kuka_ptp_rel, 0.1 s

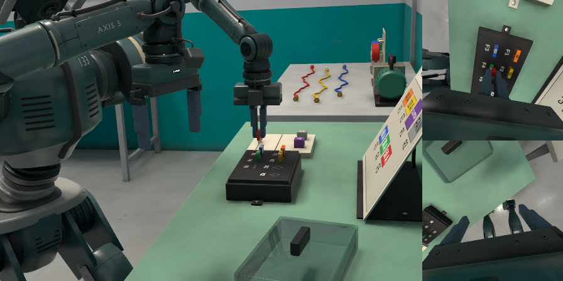R joints 107 13 -83 90 107 -101 79, 417 3 243, 0 0 -100, 0 -100 0, 110. L joints 13 130 -33 126 117 -58 128, 277 442 122, -1 1 -100, 90 44 0, 8. Torso joints 340. Base. Camera 1082 -652 486, -64 72 -27, 76 65 -6

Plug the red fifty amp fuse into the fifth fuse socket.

L: PTP_REL {A1 -3.29, A2 -0.73, A3 3.57, A4 0.78, A5 -1.14, A6 0.66, A7 3.52}
L: GRIP(0.0)
